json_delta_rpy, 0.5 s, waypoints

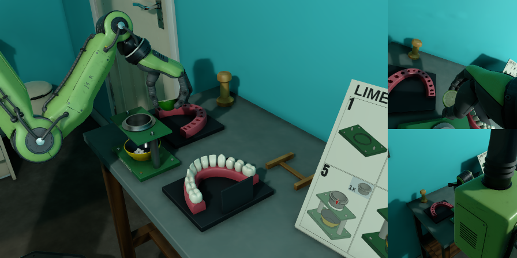R 475 -279 142, 1 0 -100, 86 -51 1, 41, tips 15 10 124, 21 66 126, 4 67 126, -13 59 122. Base. Camera 24 -1061 589, 47 72 -51, 81 -58 -7

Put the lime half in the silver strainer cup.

{"arm": {"position": {"x": -77.3, "y": 9.9, "z": -1.2}, "rotation": {"roll": 0.2, "pitch": 0.5, "yaw": -1.5}, "grip": 0.27, "thumb": {"thumb_x": -0.3, "thumb_y": 7.2, "thumb_z": -0.6}, "index": {"index_x": -0.3, "index_y": -5.0, "index_z": -1.1}, "middle": {"middle_x": 0.4, "middle_y": -2.2, "middle_z": -0.8}, "ring": {"ring_x": 0.0, "ring_y": -0.4, "ring_z": 0.0}}}
